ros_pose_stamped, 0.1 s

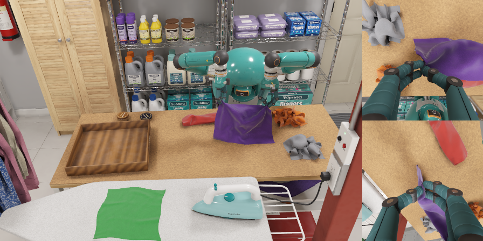R 541 -179 225, 7 0 -100, -92 38 -7, 0, tips 0 -7 143, 12 9 145, -12 9 145. L 545 61 206, 8 0 -100, -3 -100 0, 0, tips 0 5 142, 12 -6 144, -12 -8 145. Base. Camera 1927 -270 1102, -81 -7 -58, -5 100 -5
right_pose: {position: {x: 0.5412, y: -0.1788, z: 0.2248}, orientation: {x: -0.558, y: 0.829, z: -0.021, w: 0.029}}
right_gripper: {position: 0.0000}
right_thumb: {thumb_x: 0.0000, thumb_y: -0.0069, thumb_z: 0.1427}
right_index: {index_x: 0.0115, index_y: 0.0087, index_z: 0.1449}
right_middle: {middle_x: -0.0115, middle_y: 0.0091, middle_z: 0.1449}
left_pose: {position: {x: 0.5449, y: 0.0613, z: 0.2058}, orientation: {x: -0.999, y: 0.015, z: -0.039, w: 0.001}}
left_gripper: {position: 0.0000}
left_thumb: {thumb_x: 0.0000, thumb_y: 0.0054, thumb_z: 0.1420}
left_index: {index_x: 0.0115, index_y: -0.0063, index_z: 0.1444}
left_middle: {middle_x: -0.0115, middle_y: -0.0079, middle_z: 0.1447}
base: {forward: 0.0000, left: 0.0000, turn_left: 0.000}

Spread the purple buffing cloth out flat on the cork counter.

right_pose: {position: {x: 0.5702, y: -0.1792, z: 0.2439}, orientation: {x: -0.557, y: 0.828, z: -0.042, w: 0.051}}
right_thumb: {thumb_x: 0.0000, thumb_y: 0.0088, thumb_z: 0.1343}
right_index: {index_x: 0.0115, index_y: -0.0052, index_z: 0.1386}
right_middle: {middle_x: -0.0115, middle_y: -0.0049, middle_z: 0.1386}
left_pose: {position: {x: 0.5732, y: 0.0631, z: 0.2248}, orientation: {x: -0.997, y: 0.015, z: -0.069, w: 0.001}}
left_thumb: {thumb_x: 0.0000, thumb_y: -0.0094, thumb_z: 0.1339}
left_index: {index_x: 0.0115, index_y: 0.0063, index_z: 0.1384}
left_middle: {middle_x: -0.0115, middle_y: 0.0058, middle_z: 0.1385}
